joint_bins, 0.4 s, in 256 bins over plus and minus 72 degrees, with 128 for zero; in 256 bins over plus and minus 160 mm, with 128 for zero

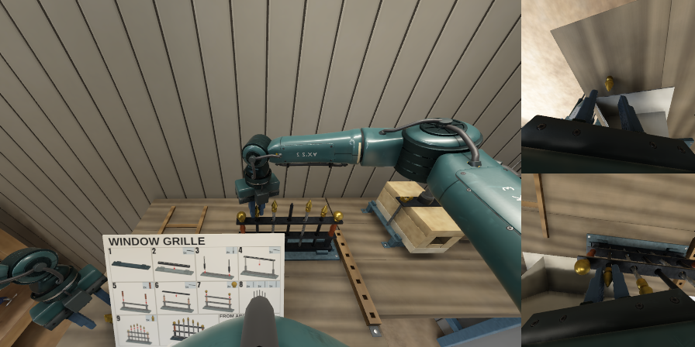R joints 96 11 -104 86 -82 76 53, 461 10 215, 0 3 -100, 34 -94 -3, 15. L joints 96 93 -133 111 -88 58 77, 257 409 66, -12 -23 -96, 89 -45 0, 38. Torso joints 497. Base. Camera 114 -1 620, 80 0 -60, 0 -100 0

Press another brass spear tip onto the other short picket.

131 128 130 129 130 131 128 0 128 129 128 128 128 128 128 88 128 128 128 128
